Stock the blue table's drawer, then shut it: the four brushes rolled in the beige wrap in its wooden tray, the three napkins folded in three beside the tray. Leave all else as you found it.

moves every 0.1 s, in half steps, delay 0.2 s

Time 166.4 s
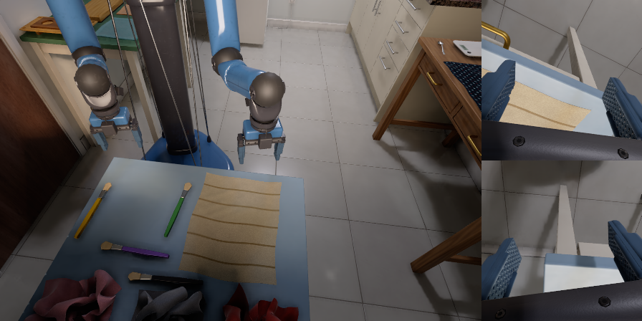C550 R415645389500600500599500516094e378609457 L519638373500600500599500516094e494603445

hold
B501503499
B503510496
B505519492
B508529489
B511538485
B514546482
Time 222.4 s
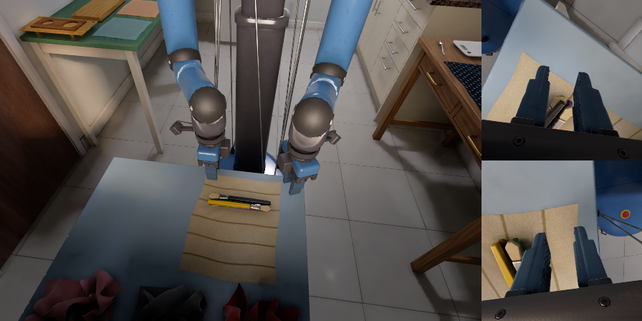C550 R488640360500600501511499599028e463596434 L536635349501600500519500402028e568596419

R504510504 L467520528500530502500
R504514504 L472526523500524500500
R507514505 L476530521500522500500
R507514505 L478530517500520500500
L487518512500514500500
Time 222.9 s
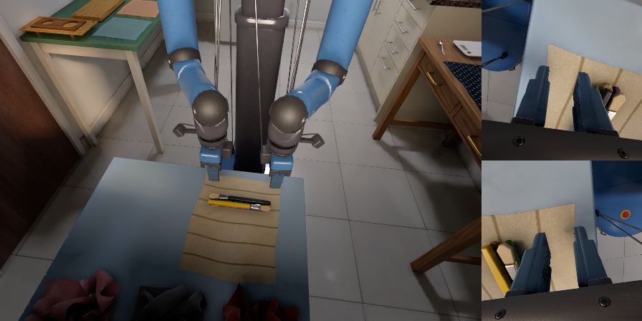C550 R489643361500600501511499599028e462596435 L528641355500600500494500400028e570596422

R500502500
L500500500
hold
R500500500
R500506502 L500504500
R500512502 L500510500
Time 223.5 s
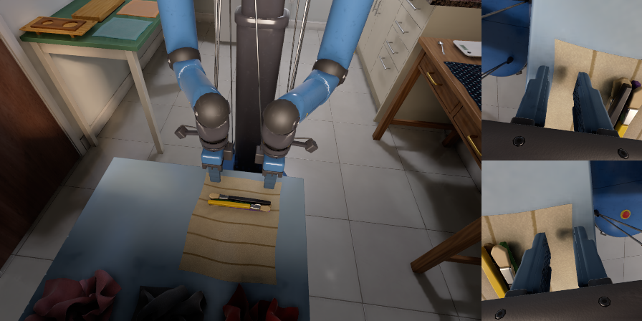C550 R489644362500600501511499599028e462596435 L527644357500600500488500401028e570596423

R502514502 L500514500
R500512502 L500514500
L500508500
R500502500
hold
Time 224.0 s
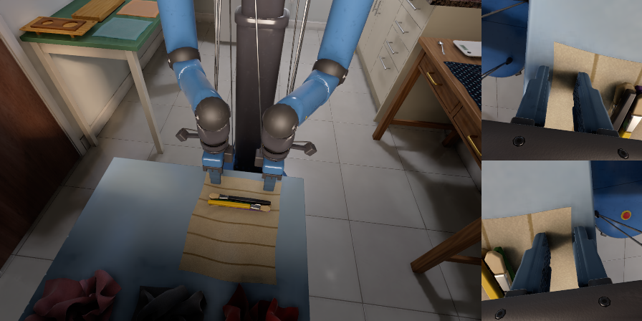C550 R489647362500600501511499599028e462596436 L527647357500600500488500401028e570596423

hold
L500500500
R500502500 L500502500
R500504500 L500504500
R500506500 L500506500
R500506500 L500506500
R500506502500500500500
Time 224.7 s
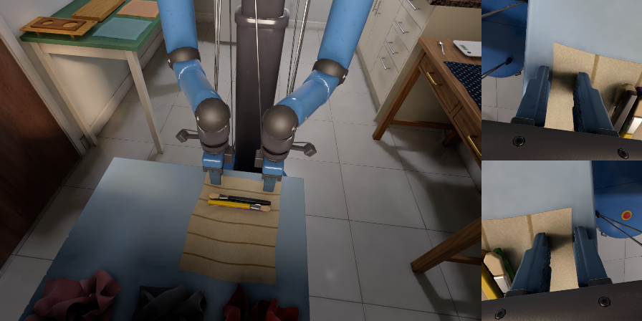C550 R489647362500600500511500599027e462596436 L526647357500600500488500401028e570596423

hold
hold
R500506500502500500496 L500506500502500500496
hold
R500504500502500500495
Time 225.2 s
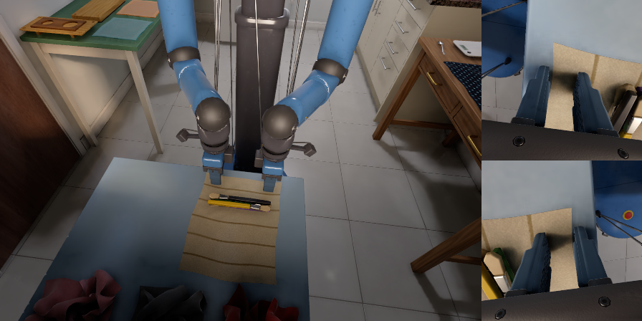C550 R490647362500600499511501599028e462596436 L526648357500600499488499401028e570596423

L500504500
hold
R498506502
R498506502500500500496 L500506502502500500494
hold
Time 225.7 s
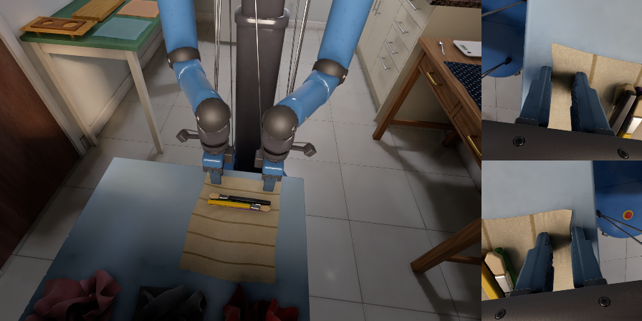C550 R490647362500600500511500599022e462596436 L526647357500600499489499401024e570596423

R500504502502500500496 L500504502502500500497
hold
R498506502502500500496 L502506502502500500495
hold
R500504504502500500497 L500506504502500500497
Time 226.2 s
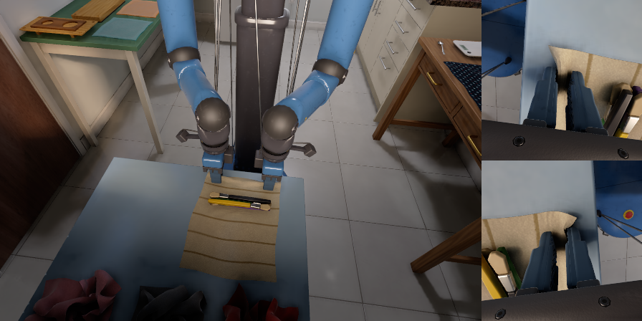C550 R490647361500600499511501599011e462596436 L526647356500600499489499401011e570596423

hold
R498506502502500500497 L500506502502500500497
hold
L502504502
R498504502
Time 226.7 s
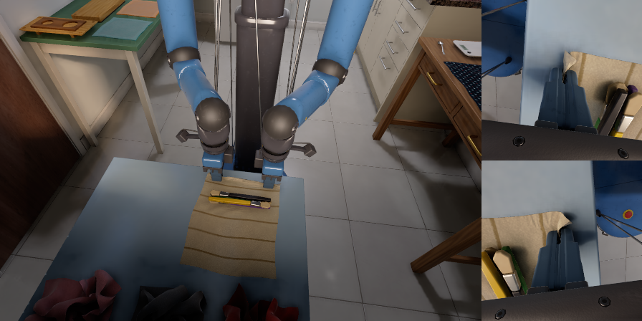C550 R490647362500600500511500599002e462596436 L526647357500600500489500401002e570596423

R498506502500500500497 L500506502500500500497
hold
hold
R498506502502500502504 L502506502502500500504
hold
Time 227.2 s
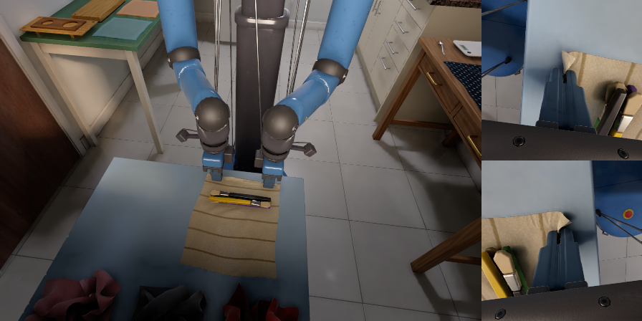C550 R490647362500600499511501599002e462596437 L526647357500600499489499401002e570596423

hold
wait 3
R498496498 L502496498
R497486494 L502486496502500498500
R497478490 L499478494
R497476490 L499476492
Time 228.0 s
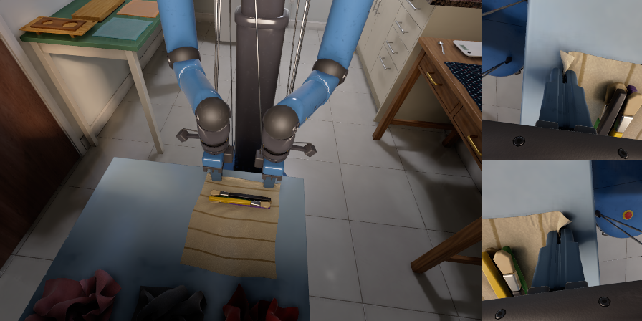C550 R489646361500600500511500599002e462596436 L526646356500600500489500401002e570596422

R497476490 L501476490
R497476488 L501476488
R496478486502500500500 L500478486
R496482482 L500480482
R496484480 L498484480
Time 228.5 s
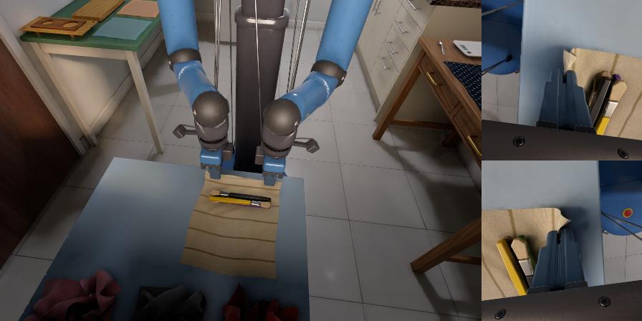C550 R489640358500600500511500599002e463596432 L526640354500600500489500401002e568596419

R496486480 L500488480
R497488478 L499488478
R497492478 L499490478
R495496476 L499496476
R495498476 L497500476
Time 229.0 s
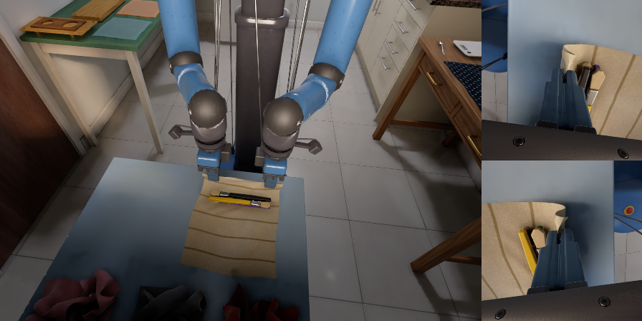C550 R488636353500600501511499599002e465596426 L525636348500600500489500401002e565596414

R496502478 L497502478
R496504478 L499502478
R498506480 L500506480
R498508482 L498510482
R496510482 L500510482
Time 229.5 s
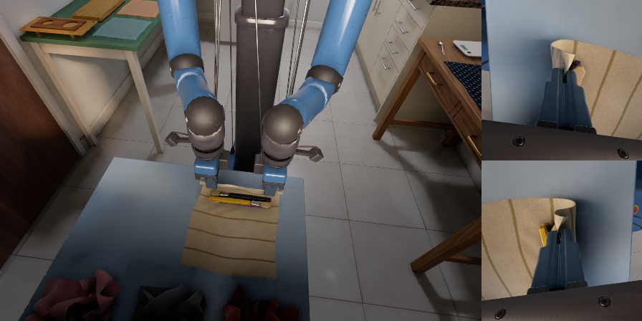C550 R488636347500600501511499599002e466595421 L525636342500600501489501401002e563595409

R496510486 L500510486
R497506492 L499506492
hold
R500500500
L502500500
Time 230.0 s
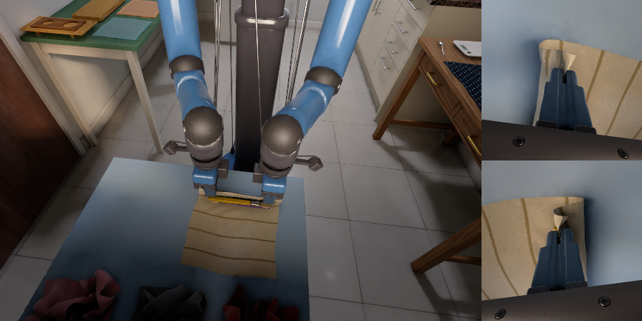C550 R487639343500600501511499599002e467595418 L524639338500600500489501401002e562595407

hold
R500502496 L501502494
R499504492 L501504490
R499504490 L501504490
R499504490500500500522 L501504492500500500522
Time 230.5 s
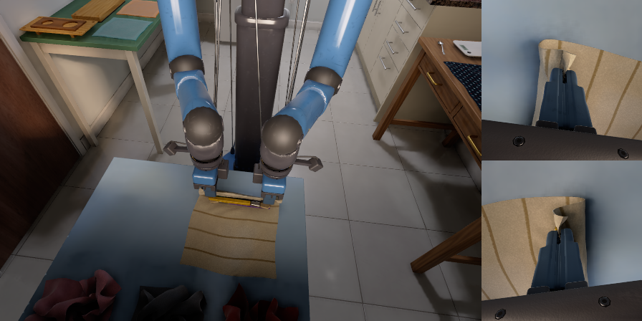C550 R487639343500600501511499599002e467595418 L524639338500600500489500401002e561595406

R499502492 L501502492
R497502494 L499502494
R498502496 L499502494
R500500496 L499500494
R501500494 L499500494
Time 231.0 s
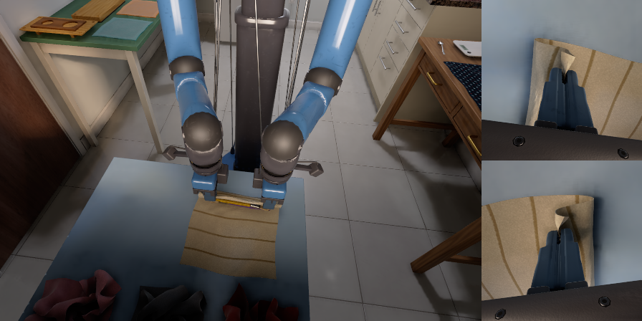C550 R487640340500600501511499599012e467594416 L524640335500600501489501401018e561594405

R499500494 L500500496
hold
hold
hold
R501486492 L499486492
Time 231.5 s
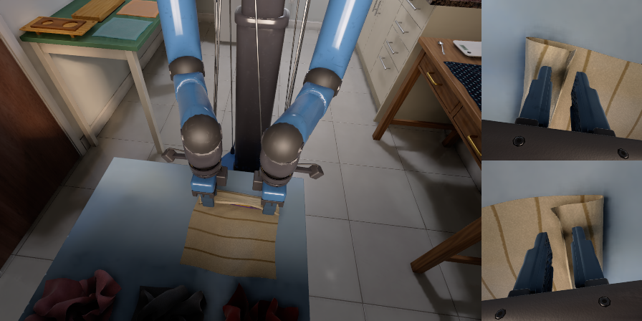C550 R487640339500600501511499599024e467594415 L524640334500600500489500401024e560594404

R500474482 L496474482
R497472474 L495472474
R496478468500500500504 L494478468500500500504
R495488456 L493488459
R496500444 L490498447
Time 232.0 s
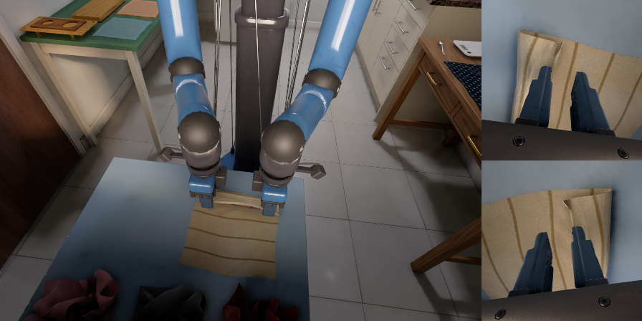C550 R486635334500600501512499599024e468593409 L523635329500600500489500401024e558593399

R495508436 L489508437
R492510430 L488512431
R492510428 L488512429
R494512430 L488510431
R494514434 L489512437
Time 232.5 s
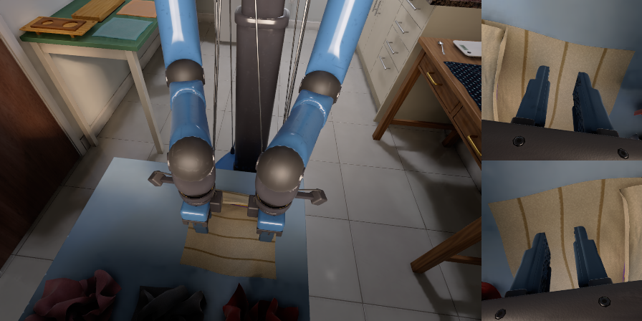C550 R484636316500600501511499599028e470586394 L520637312500600501489501401028e553586384

R493514442 L489516443
R495520458 L493520453
R497524474 L494522466
R499516488 L496514482
L500504496
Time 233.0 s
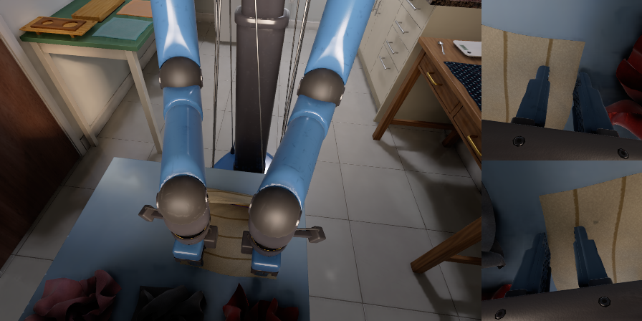C550 R483642302500600501511499599028e471578381 L518642297500600501489501401028e548577370

hold
hold
hold
hold
R500508498 L498508500
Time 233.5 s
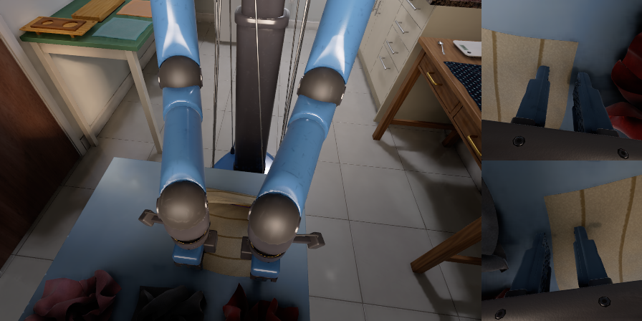C550 R483642302500600501511499599028e471578380 L518642297500600500489500401028e548577370

R500516498 L498516500
R500518500 L500520502
R500518500 L500518502
L500510502
R500502500
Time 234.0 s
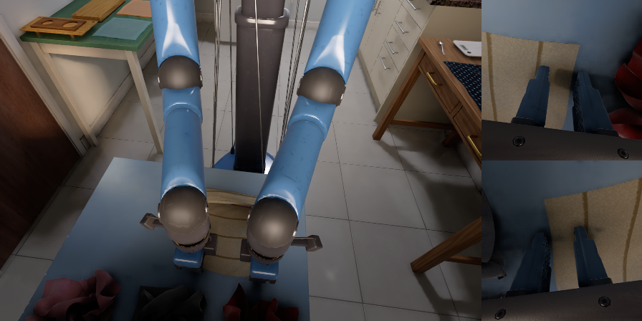C550 R483647302500600501511499599028e471578380 L517647297500600500489500401028e548577370

hold
L500500502
hold
R500502500 L500502500
R500504500 L500504500
L500504500
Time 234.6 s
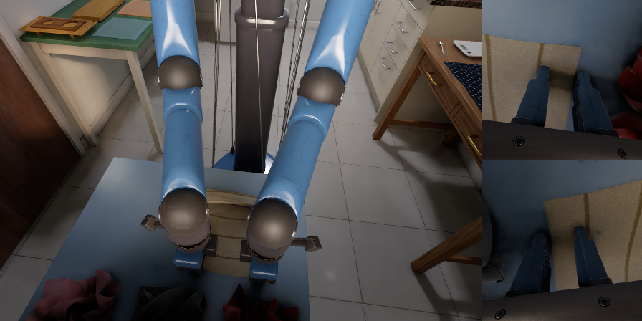C550 R483647302500600501511499599028e471578380 L517647297500600500489500401028e548577370

R500502500 L500504500
R500504500 L500506500
R500504500500500500496 L500506500500500498494
hold
R500506500500500500494
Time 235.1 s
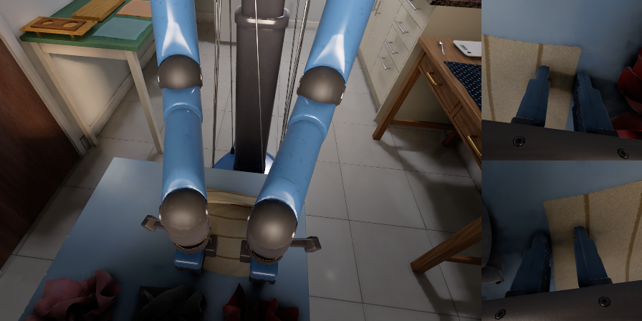C550 R483647302500600501511499599028e471577379 L517647297501600500489500401028e548576369

hold
L502508500500500500500
hold
L500506500500500500497
R500506500500500500495
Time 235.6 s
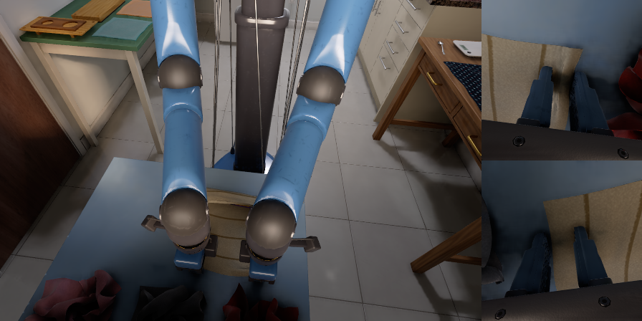C550 R483647302500600501511499599025e471577379 L517648297501600500489501401022e548576369

R500506500500500500497
hold
R500506500500500500495 L500508498500500500495
hold
R500508498500500500497 L502506498500500500496
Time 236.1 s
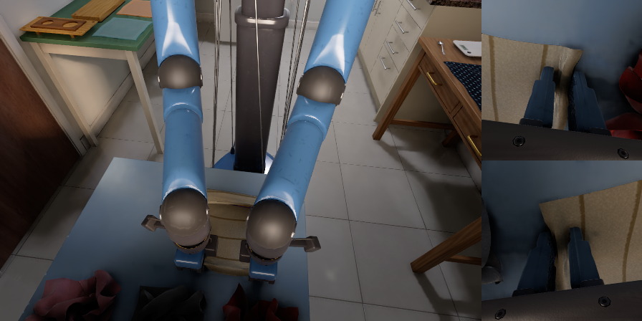C550 R483647302500600501511499599014e471577379 L517648297500600501488501401014e547576369

hold
R498506498500500500497 L502506498500500500497
hold
R500506500500500500497 L500508500500500500497
R500508500
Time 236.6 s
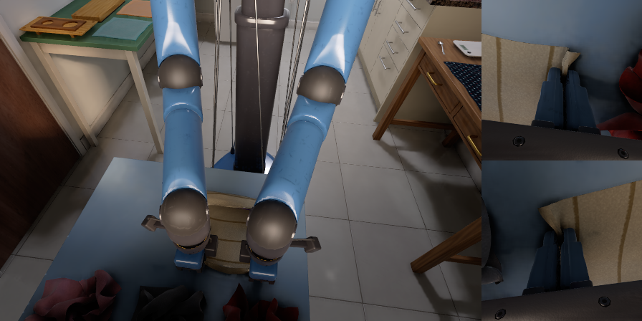C550 R483647302500600501511499599005e471577379 L517647297500600501488501401003e548576369

hold
L500506500
hold
L500508500
R500506500
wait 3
R500490504 L503490506
R499472510 L503472512
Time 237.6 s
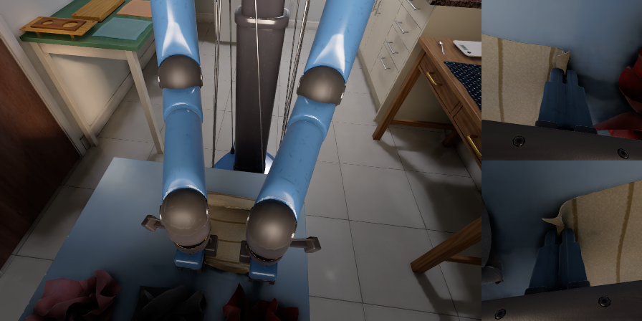C550 R483647302500600501511499599005e471577379 L517648297500600501488501401003e548576369

R502460514498500500500 L504460514498500500497
R502456520 L502454518
R503450524496500502500 L503450524496500500500
R503448528494500501500 L505448528494500501504
R504448532492500501500 L506448534492500501500
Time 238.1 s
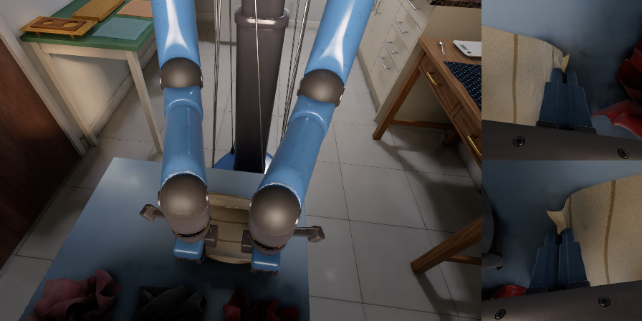C550 R483638305500600499511501599004e471582386 L518638300500600499488499401002e550581375

R502448536490500501500 L504448538490500499500
R503452542488500501497 L505452542488500499500
R505456548484500502500 L505456548486500502500
R506458552482500504500 L508460551484498502500
R506462554482500504504 L508464553482500502500
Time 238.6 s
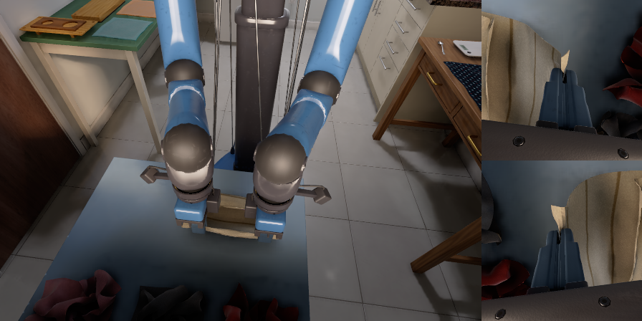C550 R484624315499599489511511599002e470589399 L519624310499599489488489401002e553588388

R507470558482500502500 L506470556480500502500
R507476558480500502500 L507476558478500503500
R507482560478500503500 L507480560478500503500
R507486560478500503500 L507486560478500503500
R506494556478500503500 L506494556478500503500
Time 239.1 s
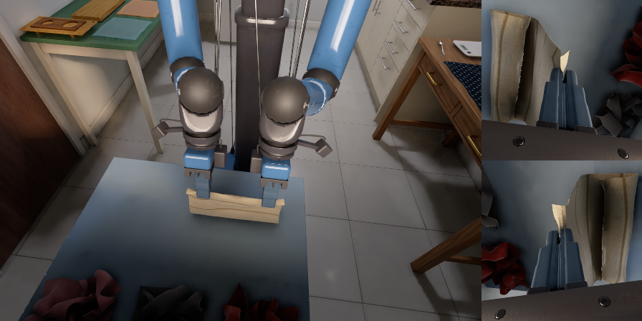C550 R486615330496595470511530595002e467595419 L521616326496595470489470405002e561595407

R506504554478500503500 L506502554478500503500
R506510550476500503500 L506510550478500503500
R505514548478500503500 L505516548478500503500
R505520546480500502500 L505520546478500503500
R505526542480500502500 L505526542480500502500
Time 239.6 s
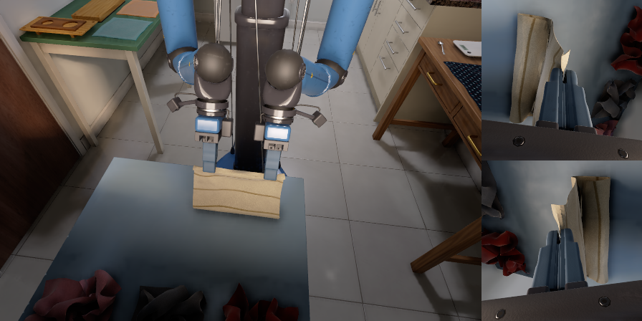C550 R488615345494587450510550586002e458596443 L523615341494587451490450414002e575596428

R504530538482500502500 L504530538482500502500
R504534536482500502500 L504534536482500502500
R504538534484500502500 L504538534484500502500
R504542532486498502500 L504542532486500502500
R503544528486498502500 L503544528486500502500
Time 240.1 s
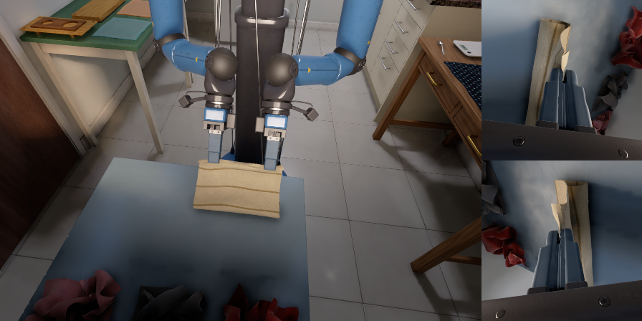C550 R489623357492576436509565576002e444592457 L524623352493576436491435424002e592592438

R503544526488500501500 L503542524488500501500
R503540522490500501500 L502540520490500501500
R500538516490500501500 L502540516490500501500
R499538512492500501500 L502538514490500501500
R501534510492500501500 L501534512492500501500
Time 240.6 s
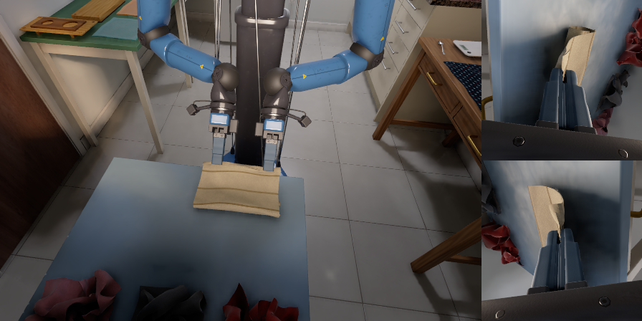C550 R490635363492568427507573568002e434588458 L525635359492568427492427432002e601589437

R501520508 L501520508
hold
R500500500
hold
R500500500
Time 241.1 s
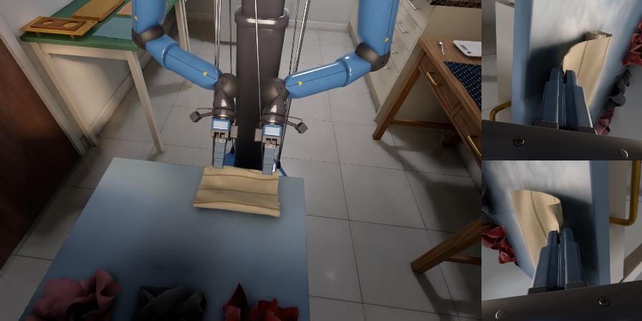C550 R490641365491564424507576564002e432588457 L525641361492565424493424436002e602589436

R500504500 L500504498
R500508498502500500500 L500508496502500500500
R500510496504502498500 L500510496504502500500
R500510498504502498514 L500510498504502500514
R502506500502500500500 L500506498502500500500
hold
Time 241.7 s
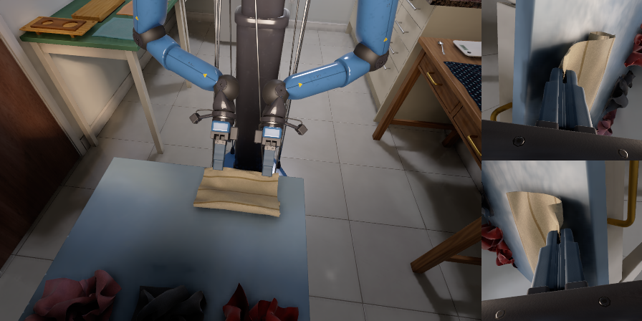C550 R490643365491566425508575566002e433589457 L525643360491566425492425434002e601589437

hold
hold
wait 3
R500498500502500500500 L500498502502500500500
R501492506510500499500 L501492508510500499500
R501486512518500498500 L502486514518500498500
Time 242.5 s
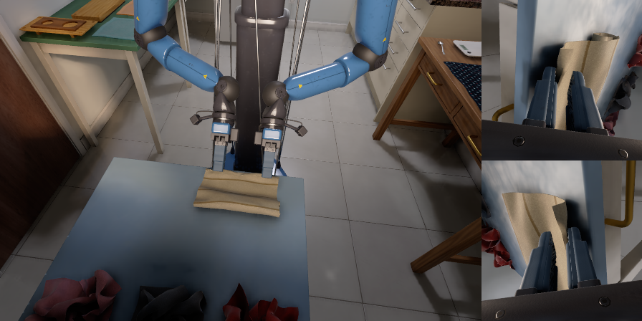C550 R490643365491567426508574566016e434589457 L525643360491567426492426434016e601589437

R502484516520500498500 L502484516520500498500
R502484516522500497500 L502484516520500498500
R502484514522500497500 L502482514522500497500
R499482512522500497500 L503482512522500497500
R497482508526500497500 L507482507526500497500
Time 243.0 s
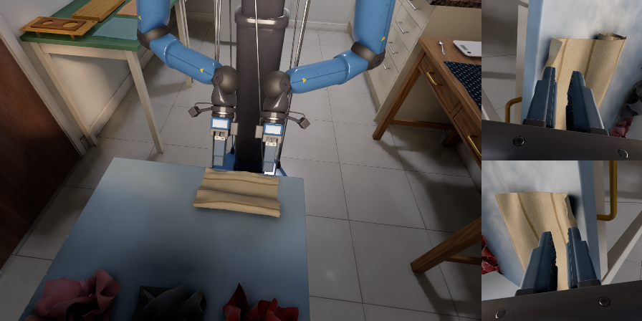C550 R491638369493581442510559580016e437589459 L526638364493581442491441420016e599590439

R496480504530500497500 L509480505530500497500
R496478502530500497500 L510478503532500496500
R494480501530500499500 L510480501530500497500
R496486498518500498500 L506486501518500498500
R500494500506500499500
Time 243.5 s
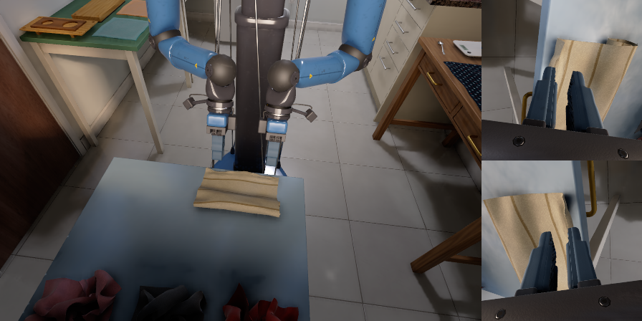C550 R490633370496593463511537592016e447592456 L528633366495593463489463408016e589593439

R500500502
hold
R502500496500500500540 L506500497500498500514
R510500479502500500540 L533498486502490502500
R520500460506500499540 L562496475505482506500
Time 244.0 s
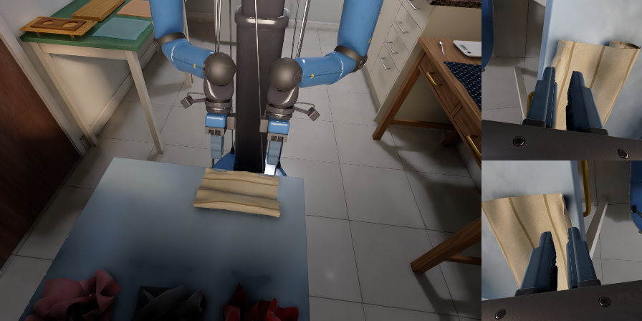C550 R490633370496594466511534593016e449593455 L528633366496594466489466407016e588593439

R527500453508500499540 L575496469507478505500
R527498451506500499540 L579498469507478505500
R525498453506500499533 L577496471507478505500
R525500453508500499500 L575496471507478505500
R525500455508500499500 L571496472505478506500
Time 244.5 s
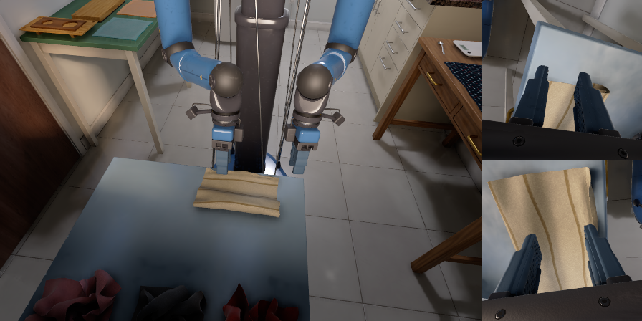C550 R497633356497596472511528595066e458596441 L550632357497596471512472405030e580592447

R521500459506500499500 L567496472505478506500
R518504468 L560498475505476506500
R515506476 L550500480503474506500
R512506483 L542498483501472506500
R510506485 L539498486501472506500
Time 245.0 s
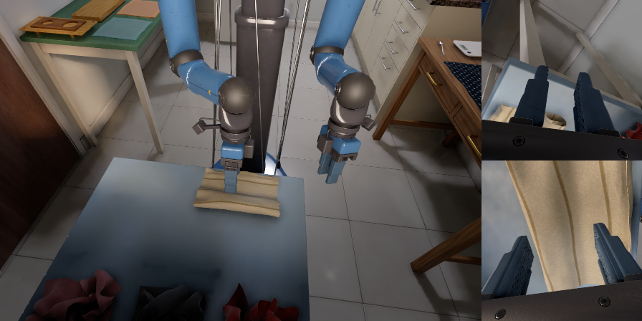C550 R502634347497597476511524596066e465596429 L565631351496597474532477408030e570594443

R509508487 L537498486501472506500
R509508487 L537500486501472506500
R509508487 L539500486501474506500
R509510487 L536500484501476506500
R505512489 L521500492500484504500
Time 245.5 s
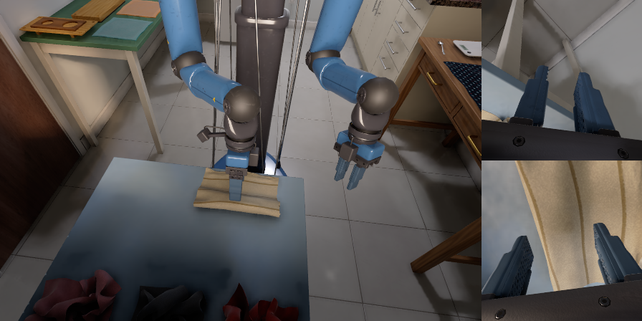C550 R504636344497597476511524596066e467596426 L576631347497597474557480420030e567595438

R501514494
R500516496 L500498500
R499516494
R499516494
R501516494
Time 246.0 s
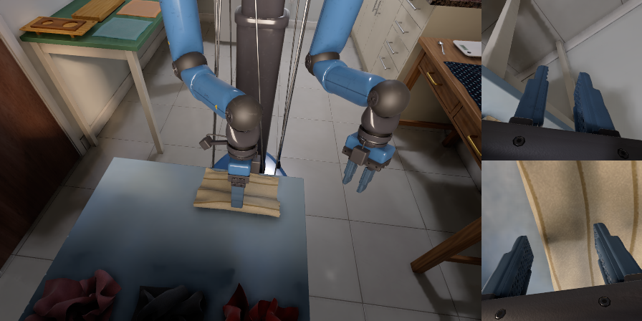C550 R505641341497597476511524596066e468596424 L579631345497597474562482424030e567595436

R499518494
R500516496
R500510498
hold
hold
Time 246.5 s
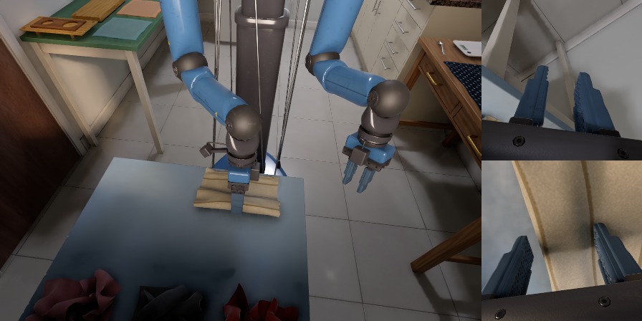C550 R505645340497597476511524596066e468596424 L579631345497597474562482424030e567595436

R500500500500500500497
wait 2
R500502500500500500497
hold
R500502500500500500497
hold
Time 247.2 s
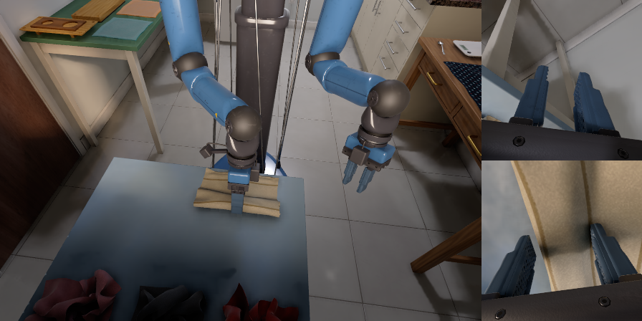C550 R505645340497597476511524596060e468596424 L579631345497597474562482424030e567595436

R500502500500500500497
hold
R498502500500500500497
hold
R500500500500500500497
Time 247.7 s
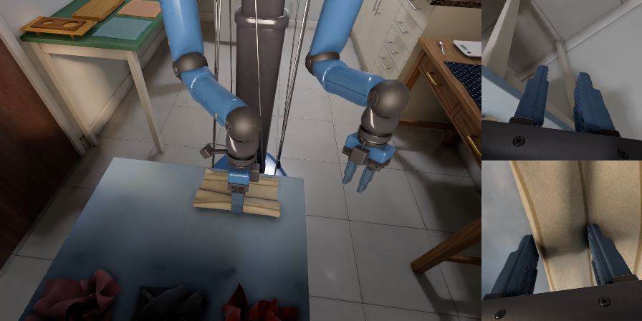C550 R505645340497597476511524596051e468596424 L579631345497597474562482424030e567595436

hold
R500500500500500500497
hold
R500500500500500500497
hold
